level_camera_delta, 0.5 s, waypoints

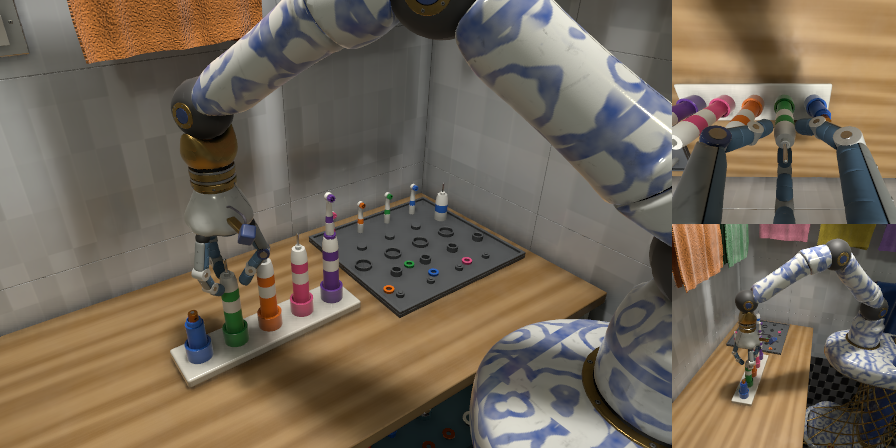R -165 432 602, 0 100 -1, -100 0 -8, 30, tips 0 -22 145, 20 12 146, -19 12 145. Base. Camera 567, -1 50 87, 100 2 0

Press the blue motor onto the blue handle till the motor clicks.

R496436512501500499510t500496501i504502500m496502500 B500500500
